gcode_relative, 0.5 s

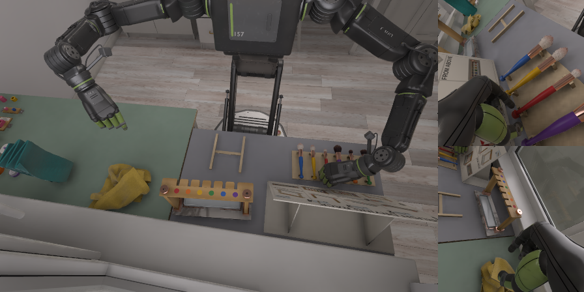R 473 -369 293, 0 0 -100, 62 78 1, 22, tips 15 21 124, 15 72 125, 7 44 74, -10 40 66, -21 39 60. L 445 340 30, 6 1 -100, -7 100 1, 15, tips 15 -26 124, 16 -67 125, 6 -43 74, -10 -40 66, -21 -39 59. Base. Camera 819 71 871, -46 -17 -87, -20 98 -8

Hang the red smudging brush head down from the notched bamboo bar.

T1 G91 G1 X0.0 Y0.0 Z0.0 A0.0 B0.0 C0.0 S21.7
T2 G91 G1 X0.0 Y0.0 Z0.0 A0.0 B0.0 C0.0 S4.0
T2 M100 (thumb) 0.2 -7.6 -0.7
T2 M100 (index) 0.2 7.2 0.1
